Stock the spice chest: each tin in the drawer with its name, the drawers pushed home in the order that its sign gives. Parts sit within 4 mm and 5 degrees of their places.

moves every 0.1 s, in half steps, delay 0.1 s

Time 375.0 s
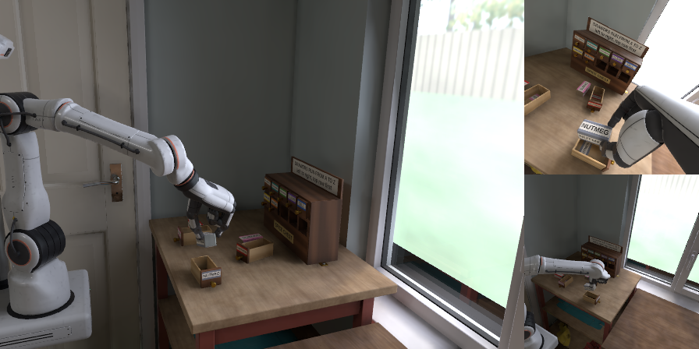C514 R470611528492598519590499543017t521539676i522591677m510563589r486560580l469559573e349529522

hold
hold
hold
R500500500
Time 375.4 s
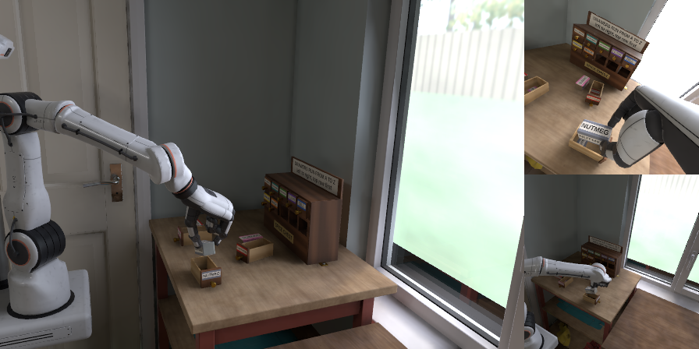C514 R470614525492598518590499543017t521539676i522591677m510563589r486560580l469559573e350529522

hold
R500502502
hold
hold
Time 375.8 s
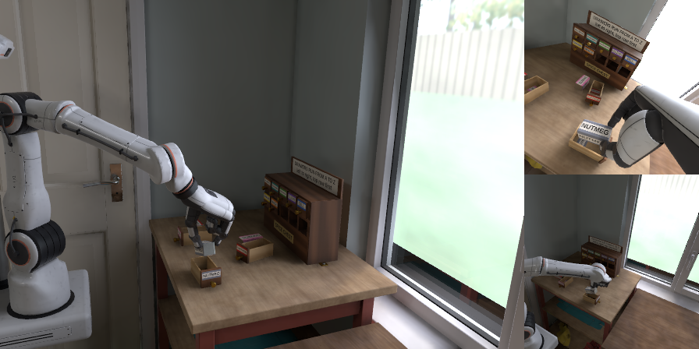C514 R470615526492598518590500543017t521539676i522591677m510563589r486560580l469559573e350529522

hold
R500518500498502500500
R500538500498504500500
R498550500
R498546500
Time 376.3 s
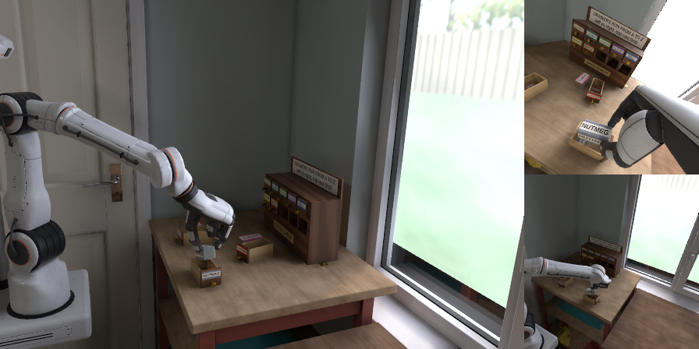C514 R470620526492598517591500542017t521539676i522591677m510563589r486560580l469559573e352529522

R498538500
R500526500
R497518504
R497514504
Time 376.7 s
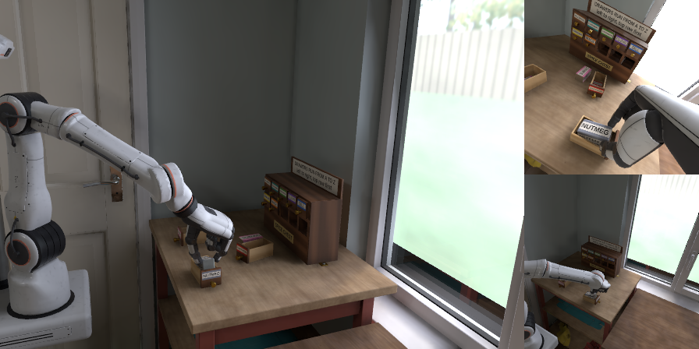C514 R470628526492598517591500542017t521539676i522591677m510563589r486560580l469559573e354529521

hold
hold
hold
hold
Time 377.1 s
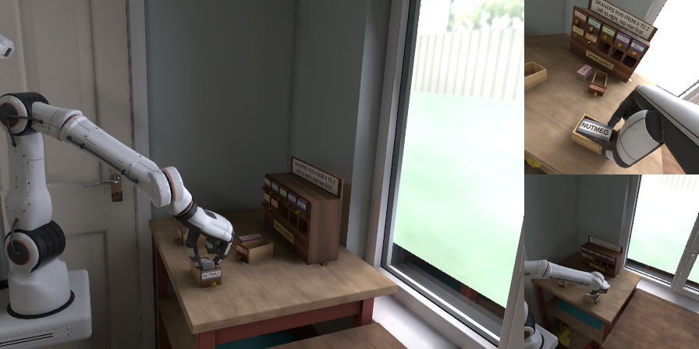C514 R470630526492598517591500542017t521539676i522591677m510563589r486560580l469559573e354529521

hold
R498498500
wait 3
Rt501506499i501494499
R500496502t501500500i500499500
Rt500499500i500501500
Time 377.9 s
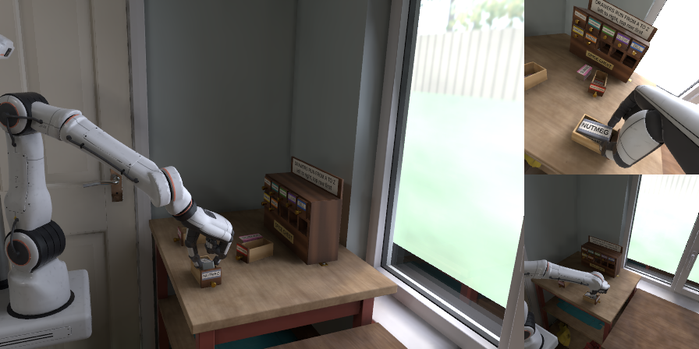C514 R470629526492598517591500542018t521539676i522592678m510563589r486560580l469559573e354529521

R498498500t500499500i500501500
Rt500498500i500502500
R500500498502500500500t500497500i500503500
R503500494512500504500t500491500i500510500m500499506r500500504l501498503
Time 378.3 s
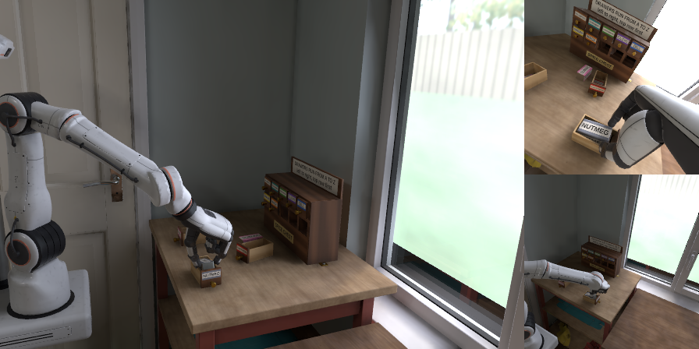C514 R469629526492598517591500542021t521537676i522594678m510563589r486560580l469559573e353529521

R504502488519500509500t500490500i500512500m499498510r500498505l501497505
R506502485525500512500m499498511r500496506l501497508
R506502485525500512500m499500509r500498508
R506510489519500509500i499502500l500500504
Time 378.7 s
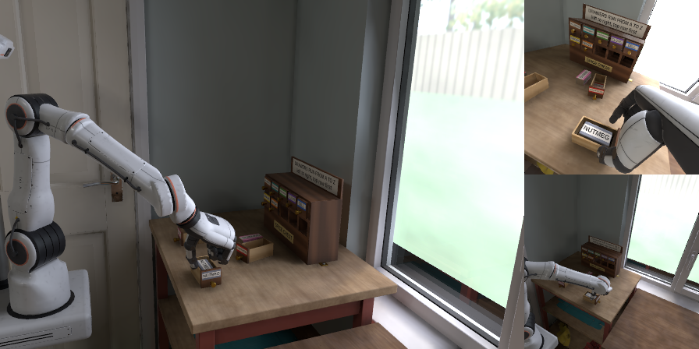C514 R470629525486594531591500542035t521527676i522606678m509561600r486557586l470556579e361530519

R503518494512498504500m500501503r500501505l500500503
R498524498m500500502r500500503
R498524498502500500500r500500503l501500502
R498516500
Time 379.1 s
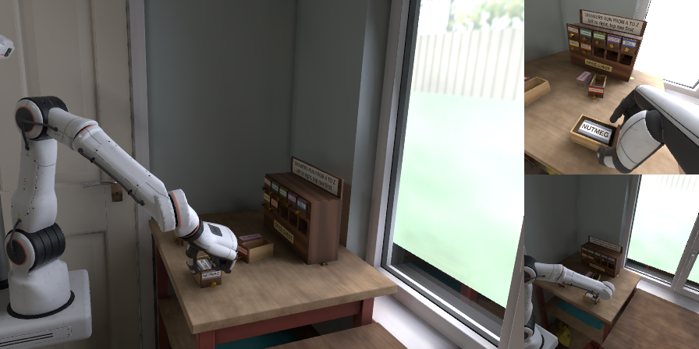C514 R471634524483591538590499543037t521526676i521608678m509562605r486557593l469556583e368531515

hold
hold
Rt500503500i500497500
Rt500505500i500495500
hold
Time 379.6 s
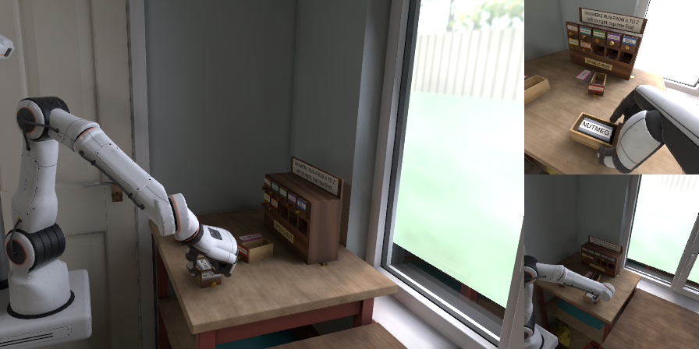C514 R471635524482591539590499543036t521527676i521607678m509561605r486557594l470556584e369531515

Rt500504500i500495500
Rt500503500i500495500
hold
Rt501513498i502486497m500500497r500501496l500500498
Rt502523495i503477494m500500495r500500496l501500496
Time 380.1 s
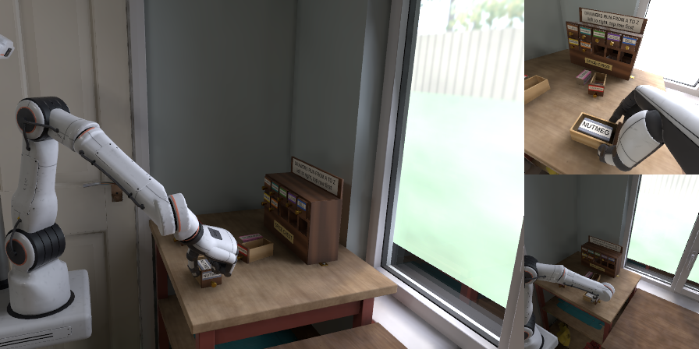C514 R471635524482591538590499543030t521530676i521603678m509561605r486557594l470556584e369531515

R500496500t502527493i503474493r500500496
R500480500502500502500t503528493i503474493m500500495r500500496l501501496
R498462500506502503500t502527493m500500496r500500496l501501496
R495458505506510503500m500500496r500501496
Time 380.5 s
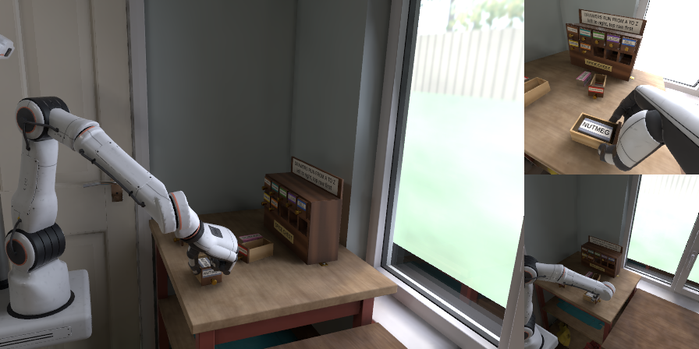C514 R471632524482590539591500542028t521532676i522601678m509562598r486557588l470556579e369531515

R492464515502518500500m500500496r500501496l500501497
R486472526500526500500m500500496r499501496l500501497
R481480532500534500500m500500496r499501496l500501497
R481484534500536500500m500501496r499501497l500501497
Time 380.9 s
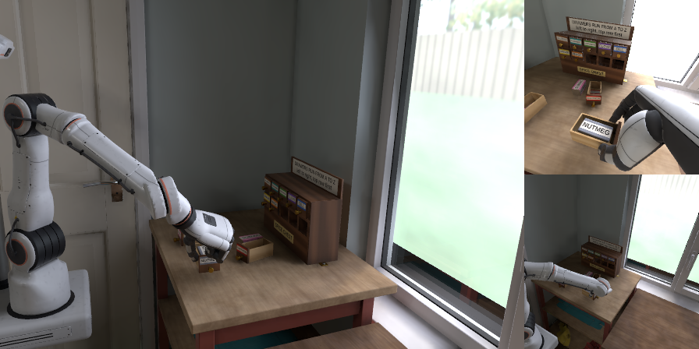C514 R469625528488589544596500527028t521532676i522601678m509562593r486558583l470558575e359530519

R482484536500536500500
R482484536500536500500m500502498r500502498l500501499
R482486536500536500500
R487490534498534500500
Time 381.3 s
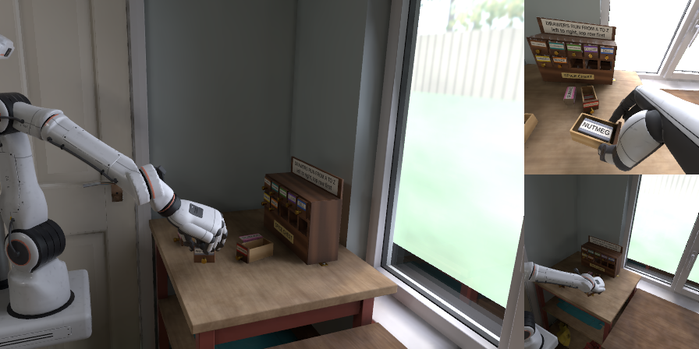C514 R466622536501589546600500499029t521532676i522601678m509563589r486560580l469559573e341530525

R493490533498532500500
R498490530500528500500
R502490527502524500500
R504492527500522500500
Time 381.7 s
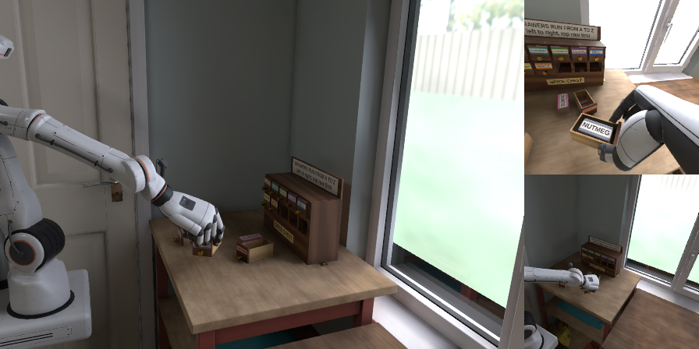C514 R465620543512589544597499474029t521532676i522601678m509564589r486560580l469559573e326533522

R506492527500520500500
R508492527500520500500
R510492526500518500500
R512494526502518500500t503527494r499501499
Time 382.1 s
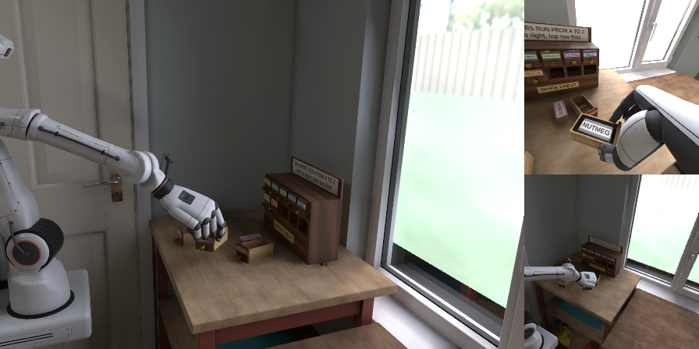C514 R467618549518589541592499462029t521532676i522601678m509564589r486560580l469559573e325534519

R512494528502520500500
R517492533500522500500
R525490536500524500500
R530492541500526500500
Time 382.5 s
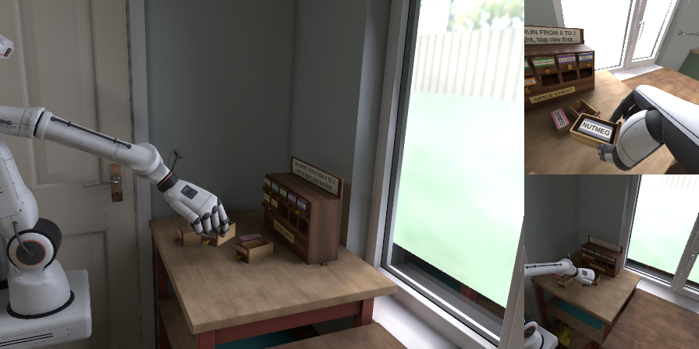C514 R470617556524589539586499448029t521532676i522601678m509564589r485561579l469559572e329533515

R541490551500530498500
R552488560500534498500
R557488565500536500500
R559488567502536500500
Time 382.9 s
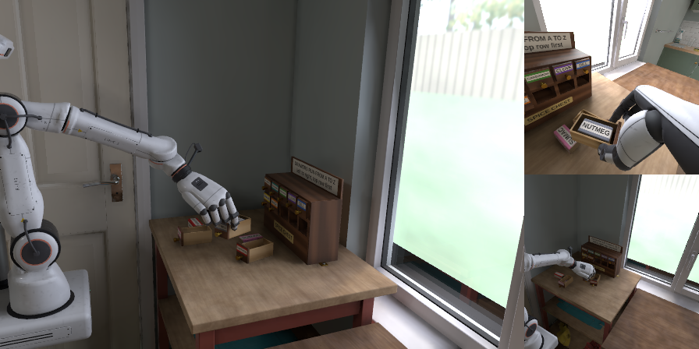C514 R480615567533589532571499429029t521532676i522601678m509564589r485561579l469559572e344530517

R559488567502536498500
R561488566500536498500
R561488564500534500500
R558492557500528500500
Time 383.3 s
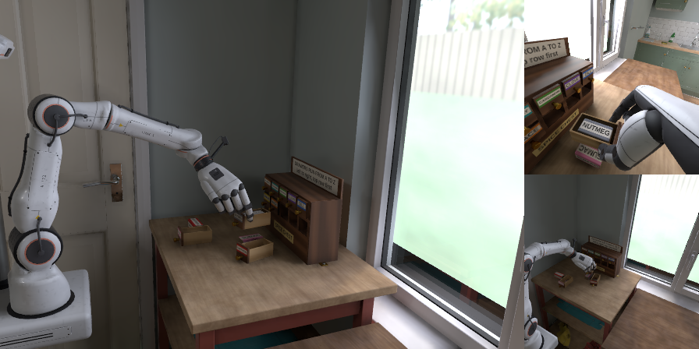C514 R494612582540589521548499412029t521532676i522601678m509564589r485561579l469559572e366531532

R548494542502518498500
R537494526502508498500
R517494507
hold
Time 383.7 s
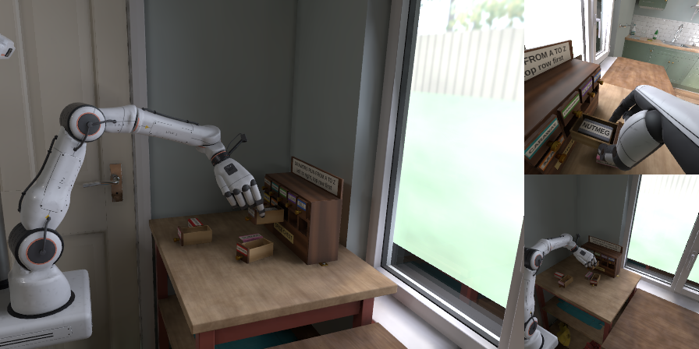C514 R504612590542589516537499407029t521532676i522601678m509564589r485561579l469559572e381537545

R499496496
R498496498500500498500
Rt504528493
hold
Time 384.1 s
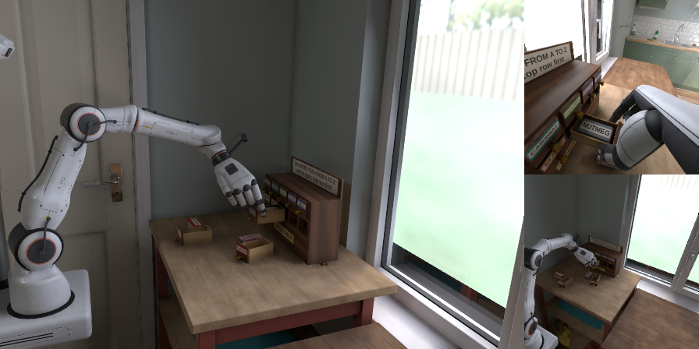C514 R504612590543589516537499407029t521532676i522601678m509564589r485561579l469559572e381537545

hold
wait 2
R499496496
hold
hold
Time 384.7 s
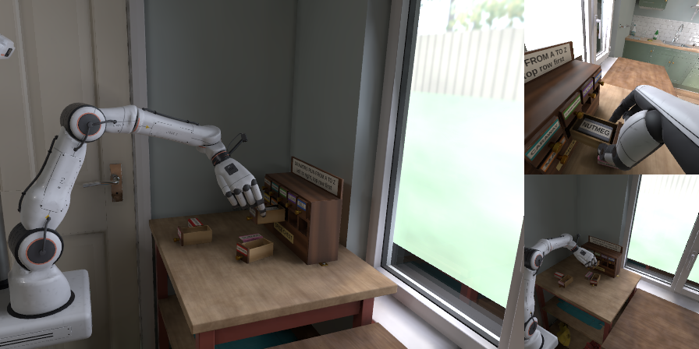C514 R504612590543589516537499407029t522532676i522601678m509564589r485561579l469559572e381537545

hold
R500498498
R502498500502500498500
R506500501
R506500501502500498500
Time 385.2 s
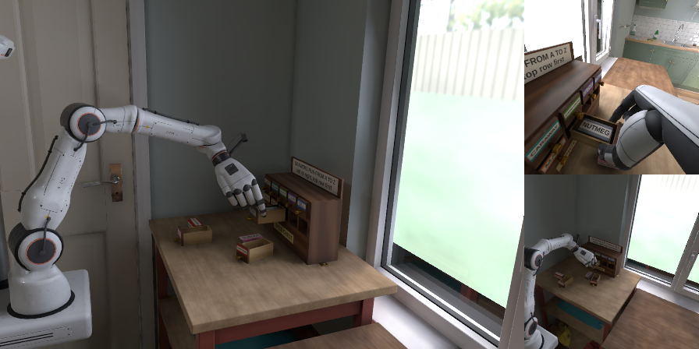C514 R505612590543589517537500407029t522532676i522601678m509564589r485561579l469559572e381537545

R508498501
R508496503
R508498503
R508498501
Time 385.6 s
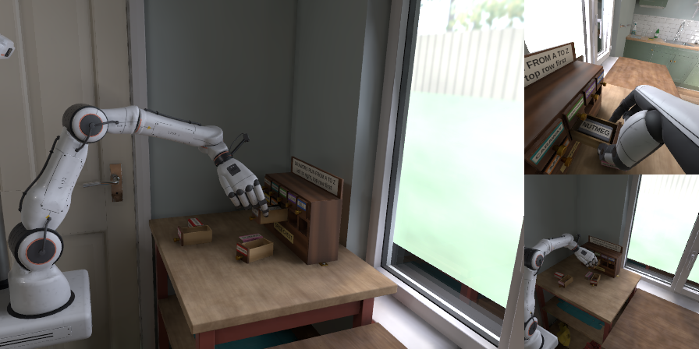C514 R507612591544588518537500407029t522532676i522601678m509564589r485561579l469559572e382538546

R510498501
R510496501
R510498503
R510498503
